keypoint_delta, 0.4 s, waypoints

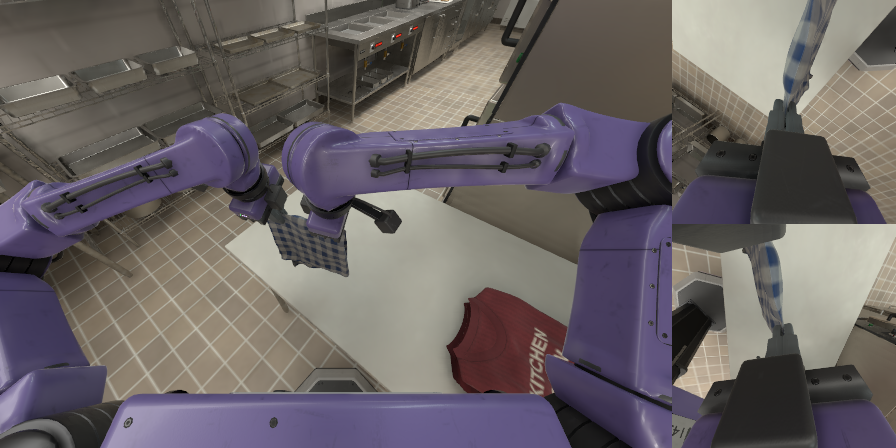R 1 349 265, 6 95 31, 28 -31 91, 3. L -124 368 311, 13 95 28, -28 31 -91, 6. Base. Head 0 52. Camera 688, 0 79 62, 100 0 0

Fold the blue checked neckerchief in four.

R501500499499502497501499505 L501500499501498505499501497 B461504383
